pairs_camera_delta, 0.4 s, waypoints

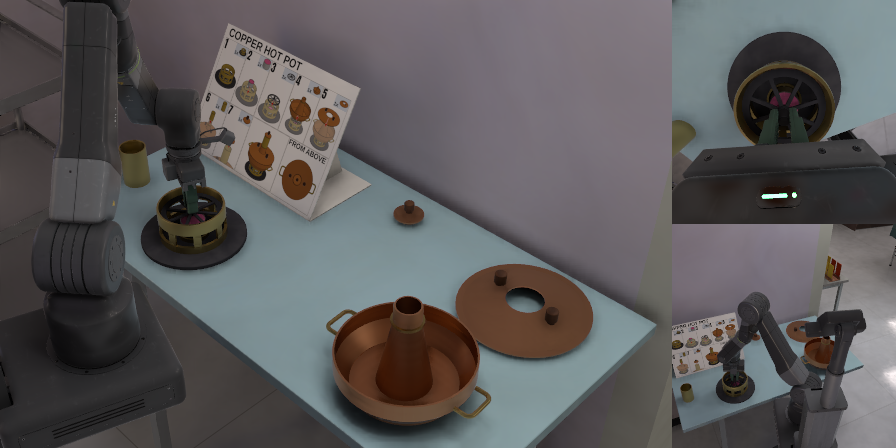R -295 -41 1969, 0 79 61, 38 57 -73, 15. Base. Camera 1262, 0 -79 -61

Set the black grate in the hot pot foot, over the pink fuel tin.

position x=+0 y=+1 z=+1 grip=+15 | base forward=+0 left=+0 turn_left=+0.0
